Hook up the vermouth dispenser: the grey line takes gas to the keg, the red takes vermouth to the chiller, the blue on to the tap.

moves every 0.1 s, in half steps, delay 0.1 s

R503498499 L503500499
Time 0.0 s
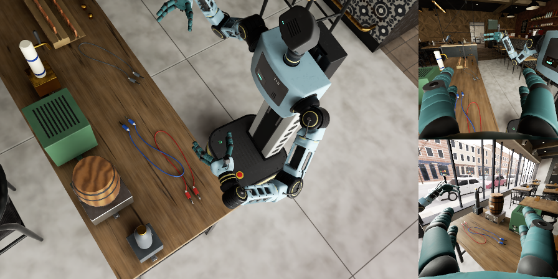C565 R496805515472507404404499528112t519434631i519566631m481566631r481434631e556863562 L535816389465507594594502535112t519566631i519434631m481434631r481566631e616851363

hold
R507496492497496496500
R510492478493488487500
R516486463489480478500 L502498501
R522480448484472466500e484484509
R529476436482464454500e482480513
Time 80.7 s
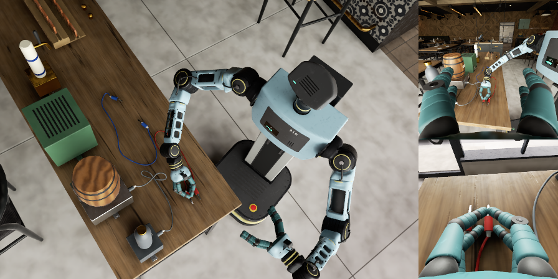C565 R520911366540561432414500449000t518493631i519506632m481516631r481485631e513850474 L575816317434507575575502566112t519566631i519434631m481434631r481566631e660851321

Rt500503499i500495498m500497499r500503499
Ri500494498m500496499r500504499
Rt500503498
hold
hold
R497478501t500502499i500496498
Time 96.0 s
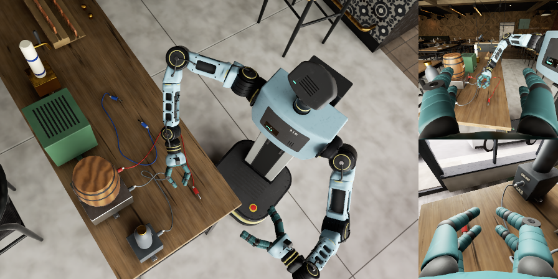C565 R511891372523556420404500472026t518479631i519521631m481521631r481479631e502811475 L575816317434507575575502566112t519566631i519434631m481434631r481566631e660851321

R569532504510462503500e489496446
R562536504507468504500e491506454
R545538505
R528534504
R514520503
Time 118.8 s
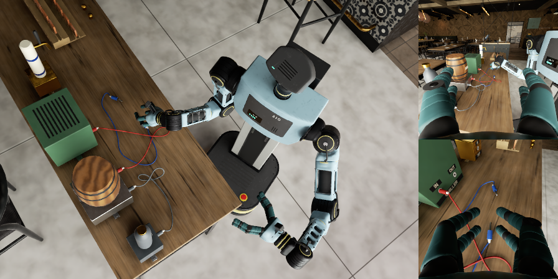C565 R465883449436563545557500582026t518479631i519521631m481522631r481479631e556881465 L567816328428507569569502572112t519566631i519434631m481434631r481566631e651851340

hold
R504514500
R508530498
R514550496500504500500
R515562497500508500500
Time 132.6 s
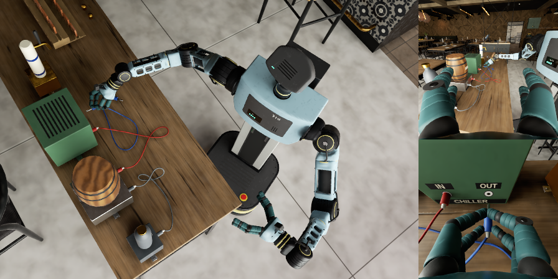C565 R408901464439566456442501581000t519494627i519504625m481513630r481486630e514853510 L567816328428507569569502572112t519566631i519434631m481434631r481566631e651851340

R483496486507498492500t500494503i500507503m500499500r500502499
R483494489r500503499
R485496490t500505498i500494497m500488495r500513495
R489498491t500519490i500475485m500471484r500529484
R489496491t500528482i500463471m500459470r500541470
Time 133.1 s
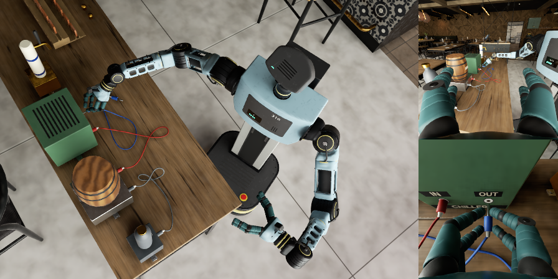C565 R403901461443570458441500581004t519489630i519509628m481514630r481485631e507850506 L567816328428507569569502572112t519566631i519434631m481434631r481566631e651851340

R490498492t500523484i500469474r500541469e484492491
R490496492t500517490i500477483m500467479r500534478
R496498495t500511494i500485490m500475486r500527485
Rt500505498i500493496m500483492r500518492
Rt500498501i500502501m500493497r500509497
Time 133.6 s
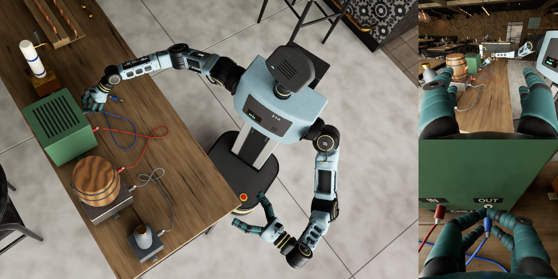C565 R401901459443570458441501581000t519494627i519503625m481512630r481486630e505849504 L567816328428507569569502572112t519566631i519434631m481434631r481566631e651851340

Rt500494502i500508503m500499499r500502499
Rm500499499
Rt500499501i500503502m500496499r500505498
R501498498t500513494i500482491m500478490r500523489
R497498496t500525485i500467476m500464476r500537475
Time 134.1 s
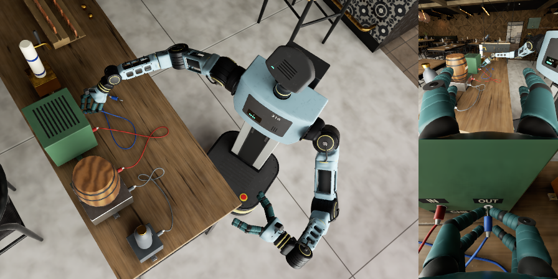C565 R401901459443570458441500581006t519488630i519510628m481514630r481485631e505849504 L567816328428507569569502572112t519566631i519434631m481434631r481566631e651851340

R494496494t500526483i500465472m500460470r500541470
R492496493t500518489i500475482m500467478r500534478
R492498493t500511494i500483490m500475486r500526486
R490498492t500505498i500492496m500483493r500517492
R490500492497500505500t500499501i500501500m500492497r500508497
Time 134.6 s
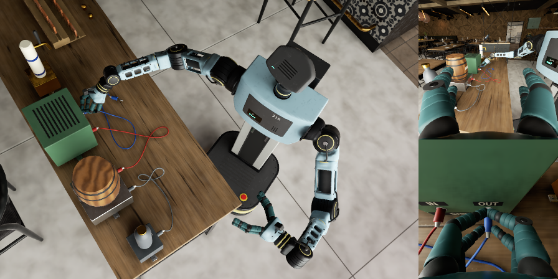C565 R399900458443571458441500581000t519494627i519504626m481512630r481487630e503849503 L567816328428507569569502572112t519566631i519434631m481434631r481566631e651851340

R492498493491500511500t500495503i500507503m500499500r500502500
R496500495485500519500t500495502
R497500496482500524500
R497502496480500528500t500510495i500484492m500480491r500521490
R497500496479500530500t500522487i500469478m500465478r500536477
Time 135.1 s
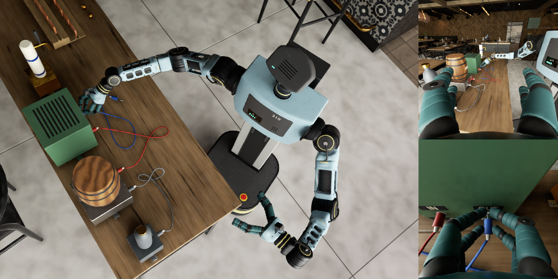C565 R398900457437562453441501581003t518490629i519510628m481514630r481485631e505853502 L567816328428507569569502572112t519566631i519434631m481434631r481566631e651851340

R497500496479500530500t500526483i500465471m500460470r500541470
R497502496479502530500i500468474r500539470
R496502495478502531500
R494502494478502531500t501524485i500468475
R490502492480500528500r500539471
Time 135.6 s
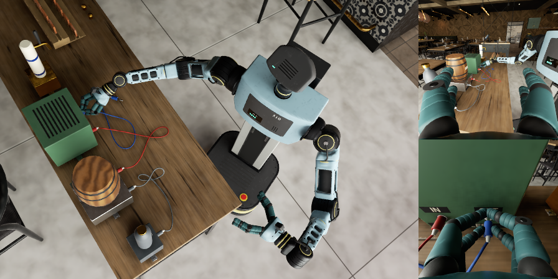C565 R398900457426540446441500581000t518494627i519503626m481512629r481487630e513863496 L568816328428507569569502572112t519566631i519434631m481434631r481566631e651851340

R488502489485500519500
R488504489491500513500t500522487i500471478m500464476r500536476
Rt500516491i500478485m500471483r500529483
R488504489t500510495i500486492m500479490r500521490
Rt500504498i500495497m500488495r500512495
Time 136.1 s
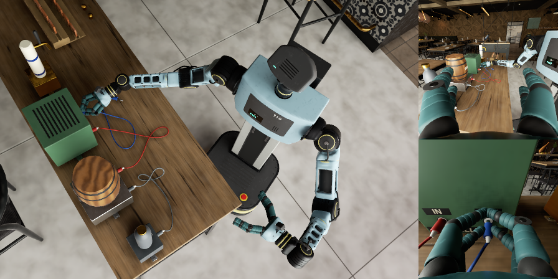C565 R398900457422525443441499581000t519494628i519504626m481512629r481488629e515869488 L568816329428507569569502572112t519566631i519434631m481434631r481566631e651851340

Rt500497502i500504502m500498500r500503500
Rt500496502i500506502m500499500r500501500
hold
R494502494t500503498i500494497m500488496r500512496
R492502493t500515491i500476485m500471485r500528485
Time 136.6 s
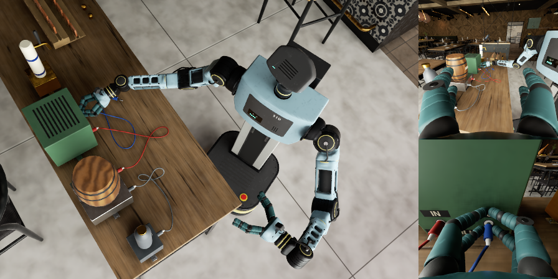C565 R397900456422524443441499581000t519492629i519509628m481514630r481486630e514869487 L568816328428507569569502572112t519566631i519434631m481434631r481566631e651851340

R490502492t500524483i500464471m500459471r500540471
Rt500524485m500460471r500539471
Rt500523485i500467474
Rt500523485
Rt500524485
Ri500467473
Rt500521487i500470477m500464475r500536475
Rt500515492i500477485m500471483r500529483
R496504495t500509495i500485491m500479489r500521489
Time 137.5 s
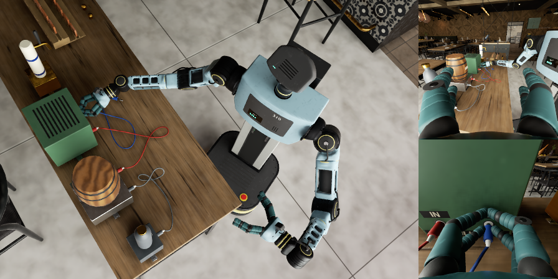C565 R396899456421524443441499581000t519495627i519504627m481512629r481488630e513869487 L568816328428507569569502572112t519566631i519434631m481434631r481566631e651851340

R497504496t500503499i500494497m500488495r500512495
R502504501t500508497i500487493m500481491r500519491
R505504503t500518489i500472480m500467479r500534478
Rt500524484i500466472m500461471r500540471
Rr500539471
Rt500519488i500472479m500466477r500533477
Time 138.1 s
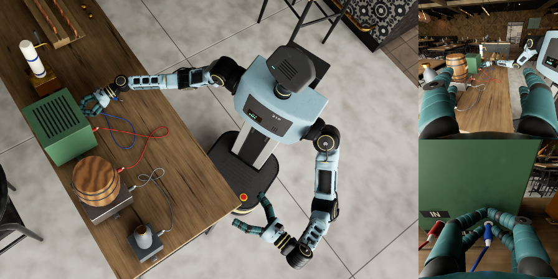C565 R396899456421523443441499581000t519495628i519504627m481513629r481488629e514869487 L567816328428507569569502572112t519566631i519434631m481434631r481566631e651851340

Rt500503498i500491495m500483492r500516492
Rt500488503i500512503m500503500r500496500
Rt500484503i500517504m500508501r500491501
Rm500509502r500490502
Rt500490502m500508502
Rt500494502i500507502m500503501r500497501
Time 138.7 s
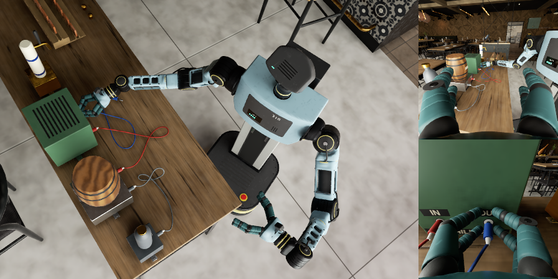C565 R397900456421524443441500581018t519482630i519516630m481519630r481481630e514869487 L567816328428507569569502572112t519566631i519434631m481434631r481566631e651851340

Ri500506502
Rm500499500r500501500
R499498497i500505501
Rt499499500
Rt499500500
hold
R502498501
Rt500501500
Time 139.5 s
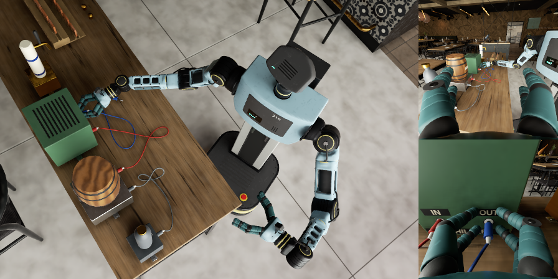C565 R397900456421523443441500581028t518477632i519521631m481521631r481479631e515869487 L567816328428507569569502572112t519566631i519434631m481434631r481566631e651851340

Rt500501499
hold
R500500500t501501500
R502498501i500503501
hold
hold
Ri500502501
Rt500498500i500504501m500502500r500498500
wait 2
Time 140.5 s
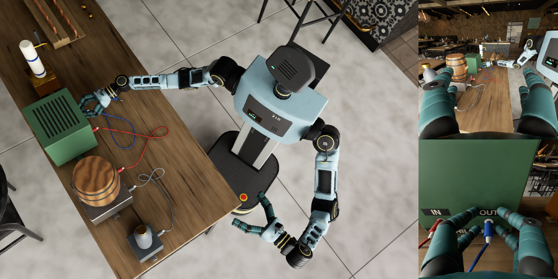C565 R397900456421524443441499581029t519478631i519523632m481522631r481478631e515869487 L567816328428507569569502572112t519566631i519434631m481434631r481566631e651851340

hold
hold
Ri500502500
hold
hold
hold
Ri500501500
hold
hold
Ri500501500
Ri500499500
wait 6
Ri500499500
hold
hold
R502498501502500497500
R503498502508502490500i500499500
R506496506511502483500
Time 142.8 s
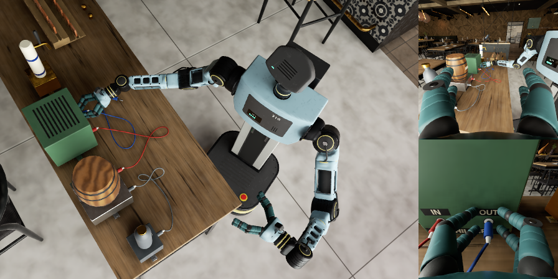C565 R397900456422525443441500581030t519477632i519523631m481523631r481477631e515869488 L567816328428507569569502572112t519566631i519434631m481434631r481566631e651851340

R510496508512502482500
R511496509513500480500
R512496507513500480500
R512496507515502481500i500501500
R512498507515502481500
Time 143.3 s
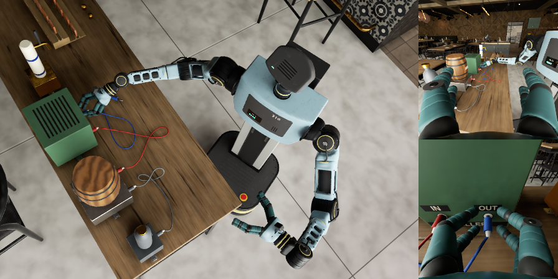C565 R399900458426542447442500582030t519477632i519523631m481523631r481477631e514863498 L567816328428507569569502572112t519566631i519434631m481434631r481566631e651851340

R510498508511502483500
hold
hold
hold
Rt500506500i500495500m500494500r500506500
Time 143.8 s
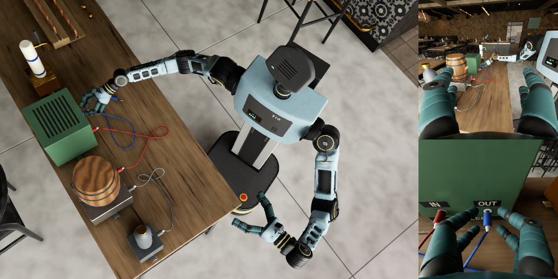C565 R400900459429551451443500582031t519477632i519523631m481523631r481477631e512858503 L567816328428507569569502572112t519566631i519434631m481434631r481566631e651851340

hold
Rt500506500i500495500m500494500r500506500
Rt500506500i500495500m500494500r500506500
Rt500506500i500495500m500494500r500506500
Rt500506500i500495500m500494500r500506500
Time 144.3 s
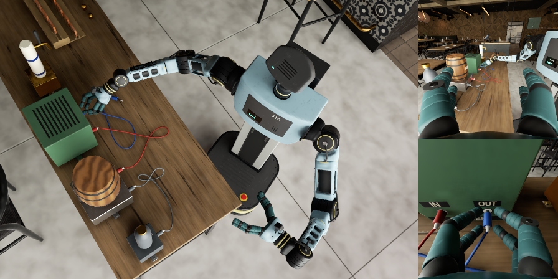C565 R400900459429551451443500582016t519485632i519517631m481516631r481484631e512858503 L567816328428507569569502572112t519566631i519434631m481434631r481566631e651851340

Rt500506500i500495500m500494500r500506500
Rt500506500i500495500m500494500r500501500
Rt500506499i500495500m500499499
Rt500505499i500495500m500500499r500500499
R501498498i500495500m500500499
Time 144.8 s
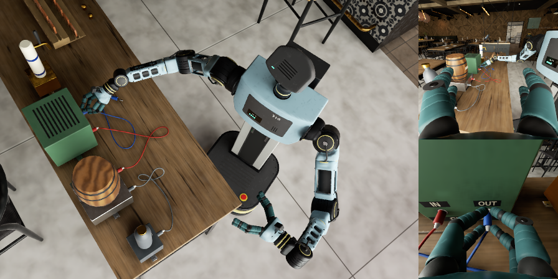C565 R400900459429551451443500582000t519494631i519510631m481511632r481487632e512858503 L567816328428507569569502572112t519566631i519434631m481434631r481566631e651851340

R497498496i500495500
R494498494t500503499i500494498m500494498r500507498
R490498492500498500500i500495497
R489498491
R485498490r500506498
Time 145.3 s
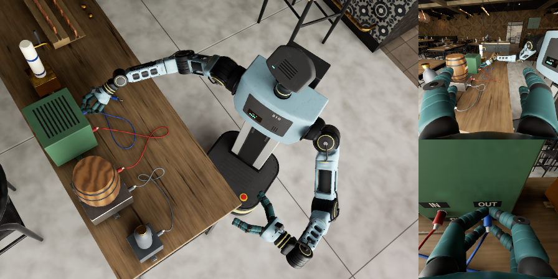C565 R400901459430552451443500582000t519495631i519508631m481511631r481488631e512858503 L567816328428507569569502572112t519566631i519434631m481434631r481566631e651851340

R484498487i500496498
R484498487
R485498490
R489498491
hold
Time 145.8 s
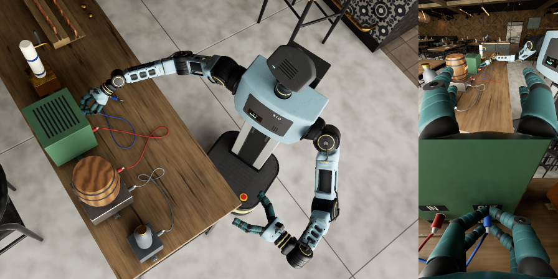C565 R398901457430552451442501582000t519495631i519508631m481510630r481487631e509857501 L568816329428507569569502572112t519566631i519434631m481434631r481566631e651851340

hold
R494498494
R499498497
R503500499
R504498500i500496498
R503498502t500502498
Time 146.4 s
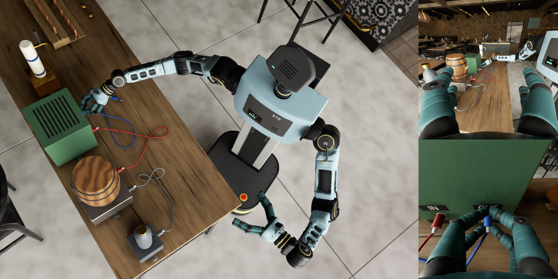C565 R398901457430552451442500582000t519495631i519508631m481511631r481488631e510857501 L567816328428507569569502572112t519566631i519434631m481434631r481566631e651851340

hold
Rt500502499i500496498
R499498497t500504498i500493497m500491497r500508497
Ri500492497
R497498496i500493497
Rt500499499i500498498m500496498r500504498
Rt500490501i500507500m500505500r500496500
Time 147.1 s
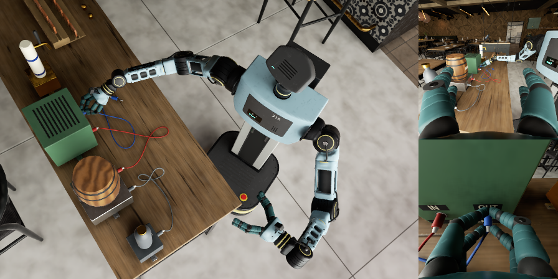C565 R399901458430552451442500582000t519495630i519508630m481510631r481489631e510857502 L567816328428507569569502572112t519566631i519434631m481434631r481566631e651851340

Rt500485501i500513500m500510500r500491500
Rt500486501i500513501m500511500r500490501
Rm500510501r500490501
Rm500504500r500496500
R503498502r500499500
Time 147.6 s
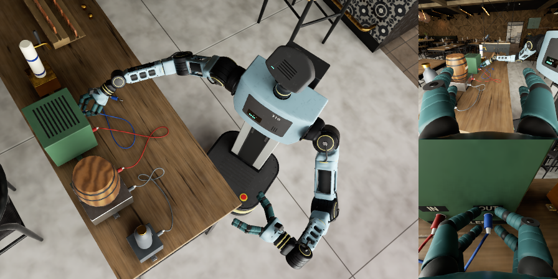C565 R398901457430552450442500582023t519480631i519520631m481520631r481480631e510857501 L567816328428507569569502572112t519566631i519434631m481434631r481566631e651851340

Rm500499500
hold
hold
R513480501
R529460498
R553444483
